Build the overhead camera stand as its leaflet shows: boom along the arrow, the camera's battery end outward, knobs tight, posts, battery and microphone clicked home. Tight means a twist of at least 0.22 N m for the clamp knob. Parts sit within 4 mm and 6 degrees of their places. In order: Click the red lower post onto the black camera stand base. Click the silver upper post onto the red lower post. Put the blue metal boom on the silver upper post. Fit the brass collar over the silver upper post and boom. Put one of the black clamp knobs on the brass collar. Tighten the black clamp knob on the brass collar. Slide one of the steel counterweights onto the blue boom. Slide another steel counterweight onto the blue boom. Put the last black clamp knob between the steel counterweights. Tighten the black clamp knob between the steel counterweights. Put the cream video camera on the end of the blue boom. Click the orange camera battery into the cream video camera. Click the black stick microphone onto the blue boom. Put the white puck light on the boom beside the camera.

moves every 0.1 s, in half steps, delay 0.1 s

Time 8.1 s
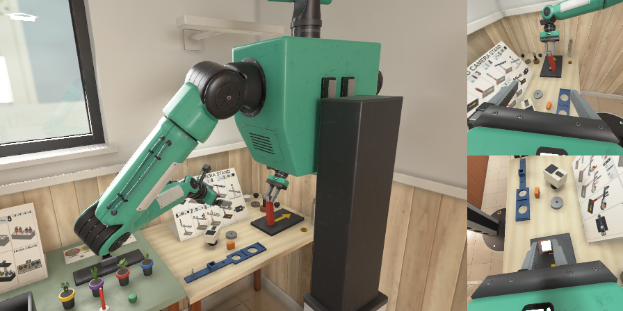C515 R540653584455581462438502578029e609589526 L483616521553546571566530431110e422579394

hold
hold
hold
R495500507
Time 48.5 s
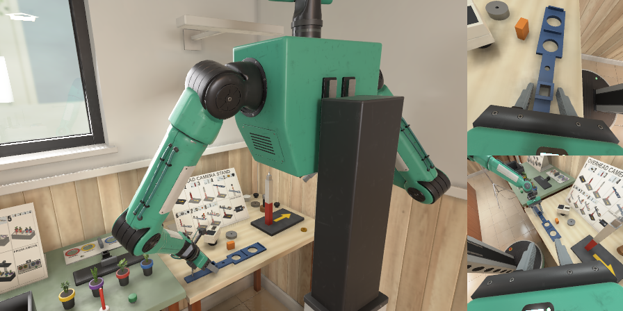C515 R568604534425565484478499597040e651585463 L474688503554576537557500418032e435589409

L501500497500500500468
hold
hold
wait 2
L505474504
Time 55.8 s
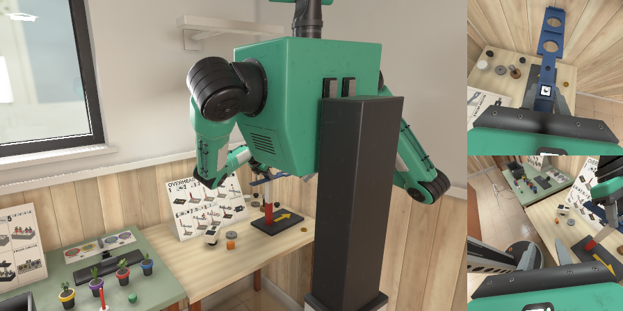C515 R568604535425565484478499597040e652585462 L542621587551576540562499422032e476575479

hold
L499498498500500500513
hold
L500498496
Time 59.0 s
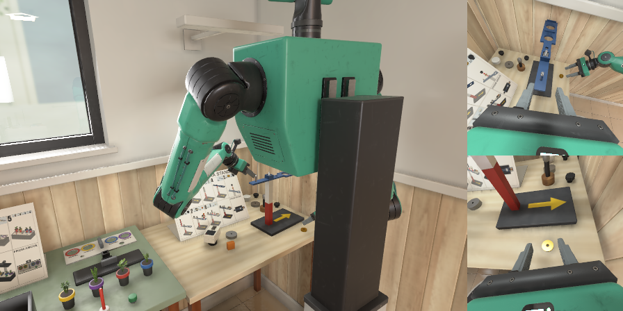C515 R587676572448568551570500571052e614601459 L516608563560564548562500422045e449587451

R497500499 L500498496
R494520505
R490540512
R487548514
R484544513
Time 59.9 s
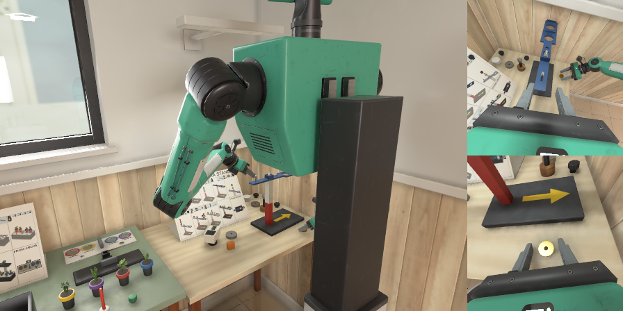C515 R584688576448568551570500571052e610603468 L516608563560564548562500422045e449587450

hold
R499498498502500499460
R499498498502500499460
R499498498500500500460
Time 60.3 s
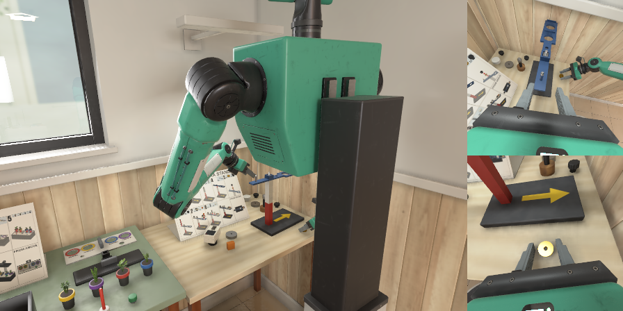C515 R584689576448568552571500571029e610603468 L516608563560564548562500422045e449587450

R501498497500500500490
R501498497500500500490
R501498497500500500490
hold
R499498498
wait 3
R496474497
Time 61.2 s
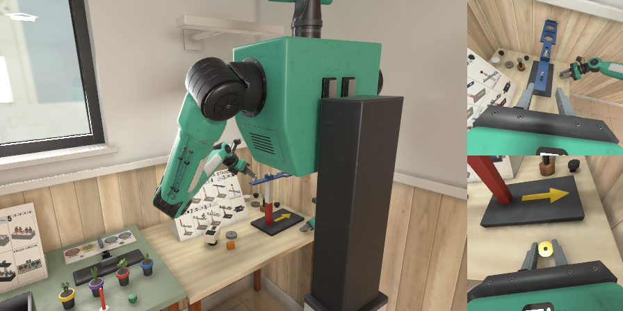C515 R584689576448568552570500571029e610603468 L516608563560564548562500422045e449587450

R490446498500498500500
R478424500500496500500
R465412502500492500500
R461406502500490500500
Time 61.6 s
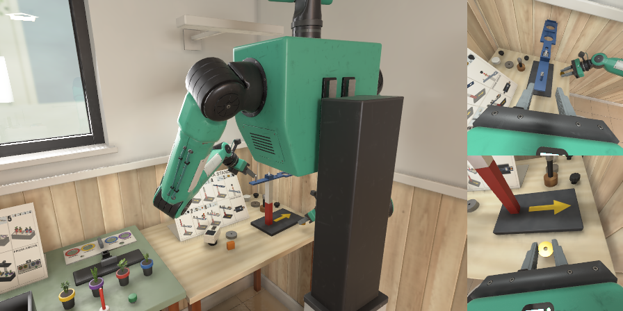C515 R580677576447568550569500572029e611602464 L516608563560564548562500422045e449587450

R457404504501488502500
R457406504501488502500
R461404502500488500500
R463402498500488500500
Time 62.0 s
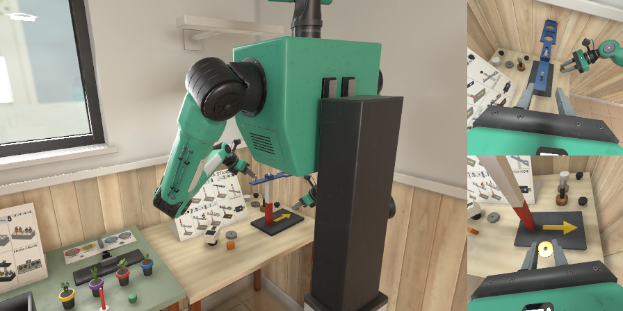C515 R571656578443568546563500578029e611602461 L516608563560564548562500422045e449587450

R463402498501490502500
R465404498501490502500
R466402499500490500500
R464402500500490500500
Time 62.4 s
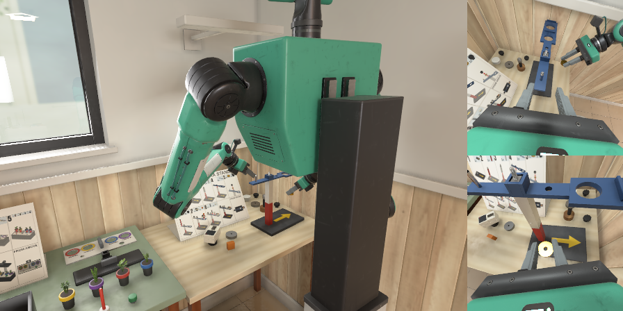C515 R564636578440568541557500582029e611602463 L516608563560564548562500422045e449587450

R459404503501488502500e502504544
R451410509501488502500e497504555
R443416516500488500500
R434432525500488500500
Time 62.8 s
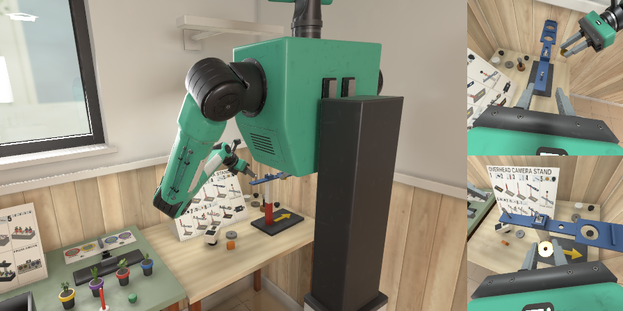C515 R552614580436568536549500587029e610603475 L516608563560564548562500422045e449587450

R429452532500488500500
R439474526500490500500
R458490519500494500500
R481496507
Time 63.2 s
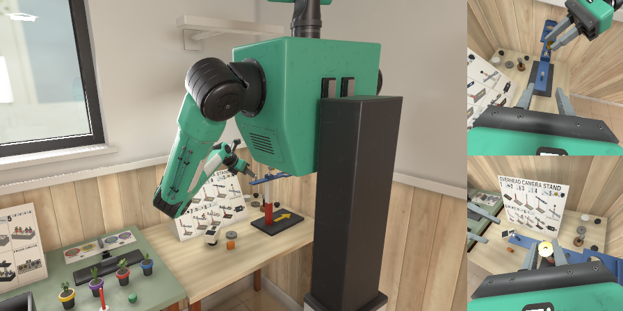C515 R540608587434569531542500591029e604603487 L516608563560564548562500422045e449587450

R495498498
hold
hold
R497508499
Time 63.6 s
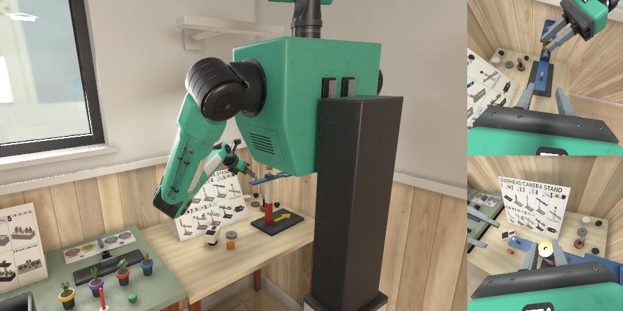C515 R539608587434568531542500591029e603603487 L516608563560564548562500422045e449587450

R496516500
R497512499
hold
R500498496
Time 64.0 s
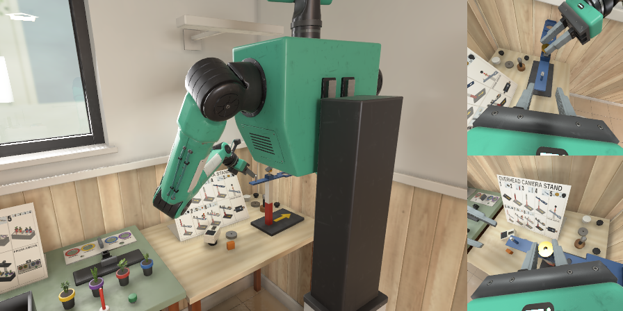C515 R538611587434568531542500591029e603603487 L516608563560564548562500422045e449587450

hold
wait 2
R501500497
R501504497500498500500
R501508497
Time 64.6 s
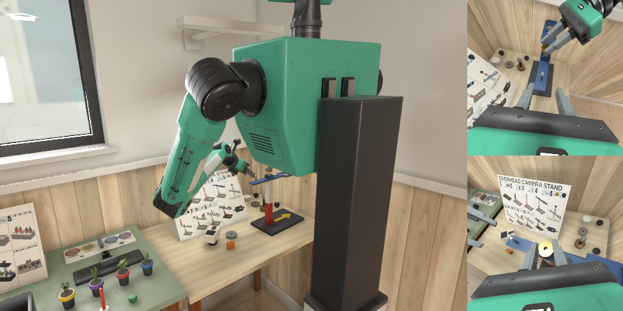C515 R539611587434568531542500591029e603603487 L516608563560564548562500422045e449587450

R501508497
R498508496
R498508496
R501508497
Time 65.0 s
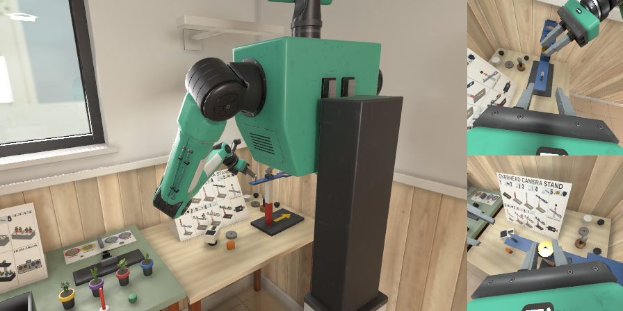C515 R538613587434568530542500591029e603603486 L516608563560564548562500422045e449587450

R501508497
R501508497
R498508496
R498508496
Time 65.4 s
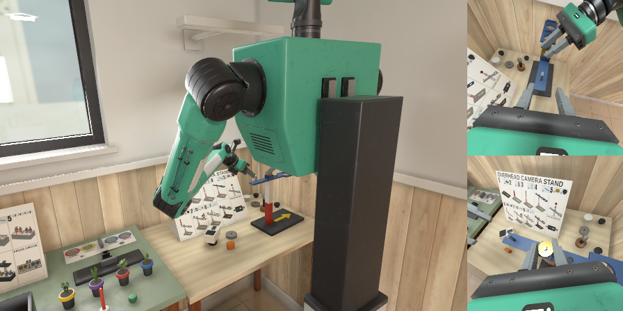C515 R539615587434568530542500591029e603603485 L516608563560564548562500422045e449587450

R501512497
R499498498500500500500
hold
R499500498499500498500
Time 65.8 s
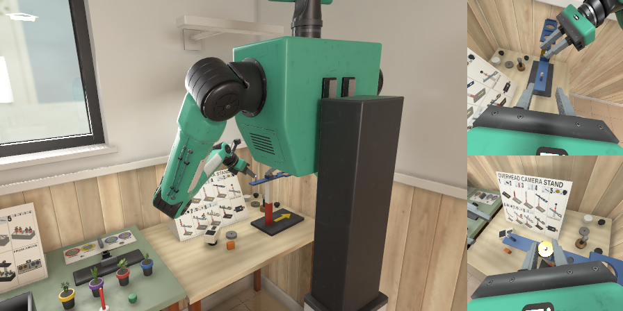C515 R539615587433567531542500591029e603603485 L516608563560564548562500422045e449587450

hold
hold
hold
R501500497499500498514
hold
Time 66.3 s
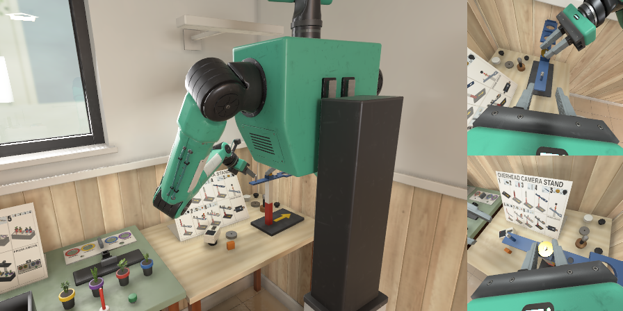C515 R538615587433568531542500591029e603603485 L516608563560564548562500422045e449587450

hold
hold
L500498496500500500511
R508478494 L486498480500506500500
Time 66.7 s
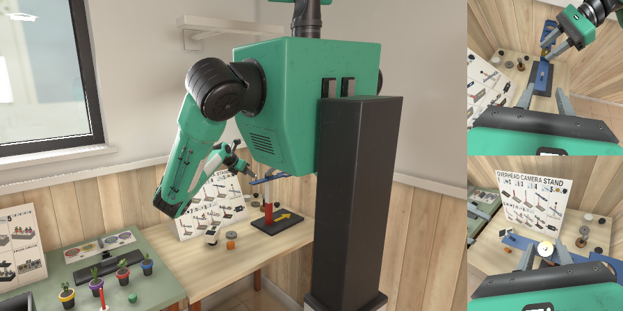C515 R539616587434569530542500591043e603603485 L516608563560564548562500422045e449587450

R517450489 L465498457500512500500
R522424477499500498500 L446498433501518502500
R520408465498502496500 L434498419499524503500
R509402451496502493500 L429498413498526501500
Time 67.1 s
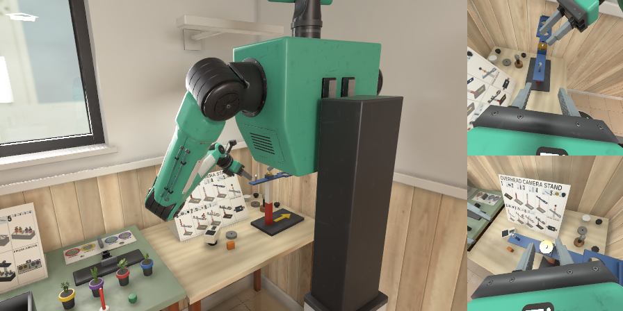C515 R542606585434569530542500591043e605603486 L509608555563565543556500417056e442586444

R494406440495504489500 L426500412498528501500
R483420428495506489500e487500514 L426500412498528501500e438474444
R474438414495506489500 L427500414498528501500
R468472406497508495500 L428500411500528500500
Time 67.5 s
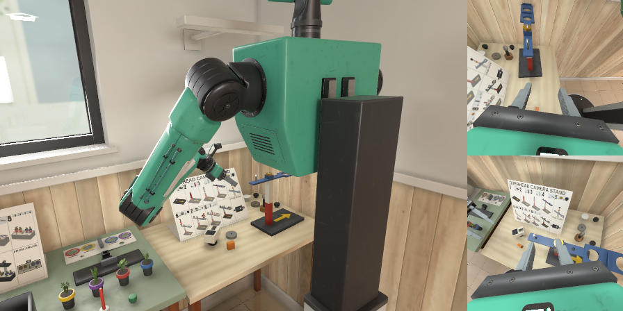C515 R541587573440574530545500589043e604603489 L493608537569566529539500408056e429582431

R466512403501510502500 L428500411498528501500
R467542405503508505500e476502355 L428498411499526503500
R472556409505508509500e475488333 L428498411499526503500
R475562412505508511500 L426500412498528501500
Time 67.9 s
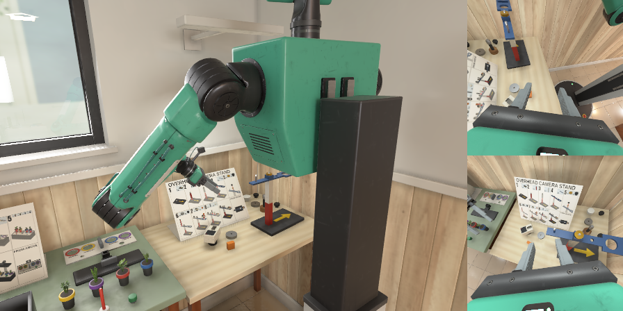C515 R533589551442574535551500586043e598603460 L475608516573567513518500402056e416574415

R481562409505508509500 L425500415498528501500
R485558409505508509500e537448357 L428502416499528503500
R488554410506506508500e561442381 L428502416499528503500
R490546420506504508500e557446410 L427500414499526503500
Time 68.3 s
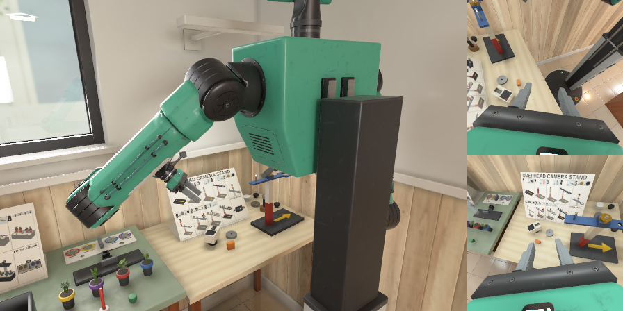C515 R529601534440569540556500583043e602596434 L461609500574568500500500400056e411568407

R494534436504504507500e537454432 L427500414499526503500
R496520462e516470461 L426500416498528501500
Re504488487 L423500416498528501500
L426500416499526503500
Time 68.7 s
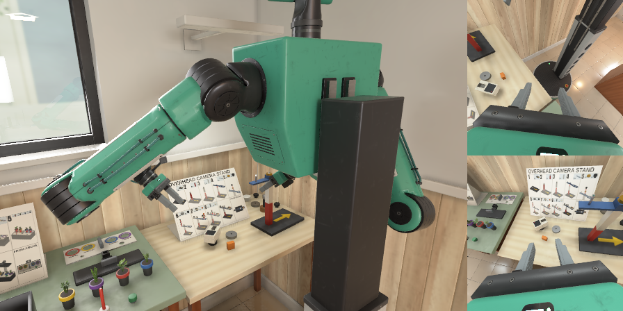C515 R527609520438565544558500581043e611586419 L444609482571569486480500402056e405560397

L429500417499526503500
L437500424499524503500
L448500437499520503500
L468498460500514500500
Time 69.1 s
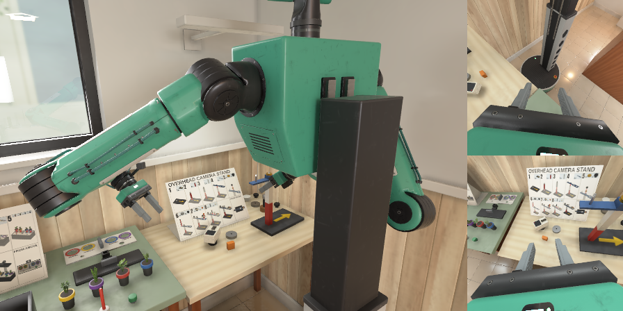C515 R527609520438565544558500581043e611585419 L427610463566569472461500408056e401550387

L490498485500506500500
L501498497
hold
hold
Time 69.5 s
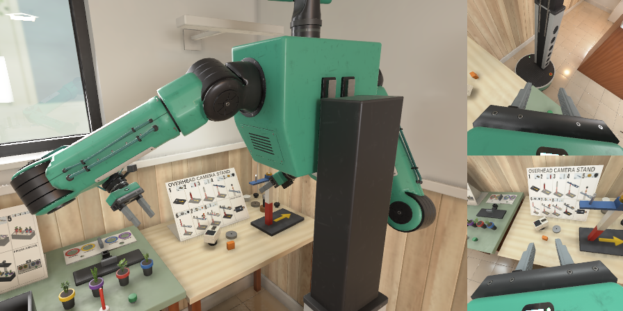C515 R527609520438565544558500581043e611585419 L424610459565569469457500410056e401549386

hold
hold
R505500497 L507498501
hold
R506500499
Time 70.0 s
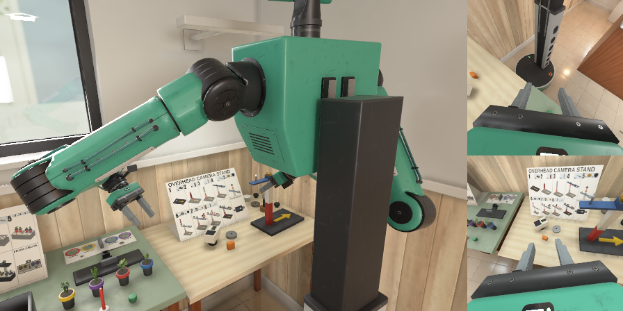C515 R527609519438565544558500581043e611585418 L424610460565569469457500410056e401549386

hold
hold
B500500499
B502499495
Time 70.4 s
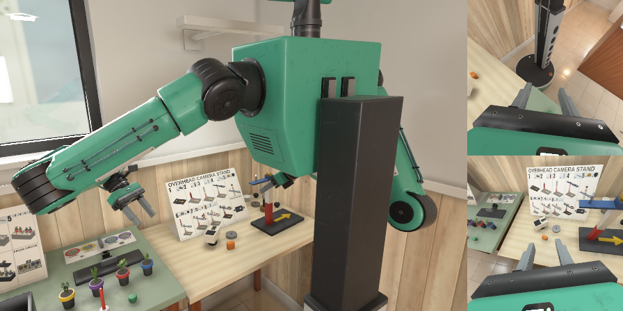C515 R527609519438565544558500581043e612585418 L424610460565569469457500410056e401549386

B504499487
B507498478
B510496469
B513495460
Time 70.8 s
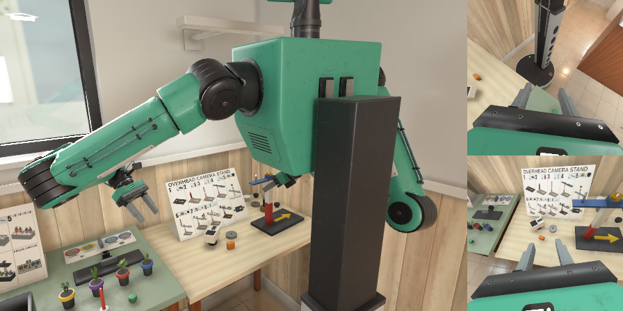C515 R531609522441565547562500578043e611585418 L425610468564570466453500412056e399549394

B515494452
B517493445
R502498499501500502500 B519493439
B521492433
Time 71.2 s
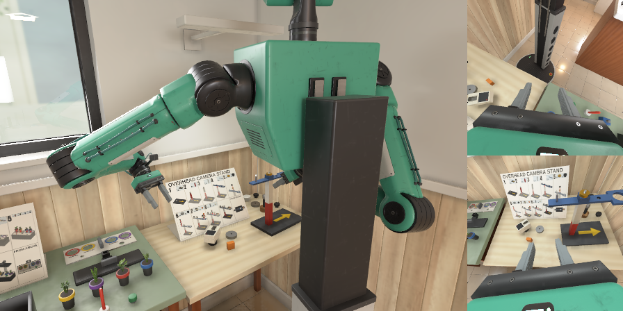C515 R545609532448565556573500568043e608585416 L432610494558569457440500420056e395549422

B523491428
R504500500 B524490424
B524490421
B525489419
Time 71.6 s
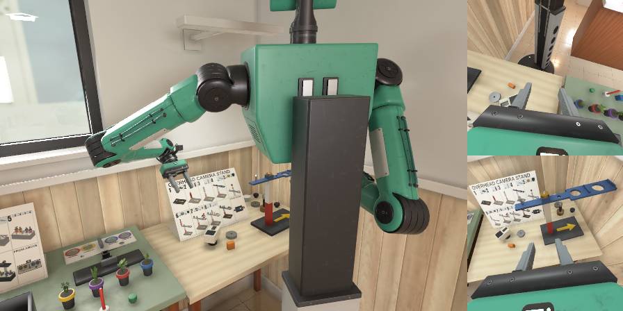C515 R570609542464565567588500548043e602585414 L451610533545569444422500437056e398549477

B526489418
B525490418
B525490419
B525490421
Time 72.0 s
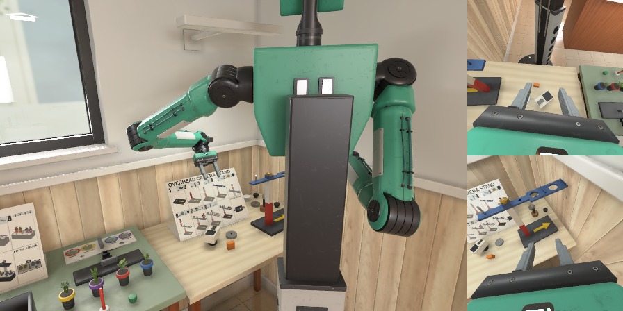C515 R593609545479565573596500528043e597585413 L475610562532569435410500456056e409549513

B524490425
B522491429
B521492433
B519492439
